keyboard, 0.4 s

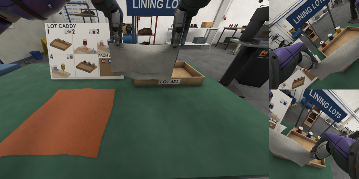R 146 61 362, 2 100 10, 19 -10 98, 0, tips 15 37 125, 21 50 126, 4 52 126, -12 47 121. L -64 62 401, 2 99 10, -19 10 -98, 0, tips 14 -38 126, 20 -52 126, 3 -49 126, -13 -47 122. Base. Camera 270, 0 60 80, 100 0 0

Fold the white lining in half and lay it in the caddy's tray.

R> d12 r6 s2 i1 q2 L> d10 r5 s8 q2
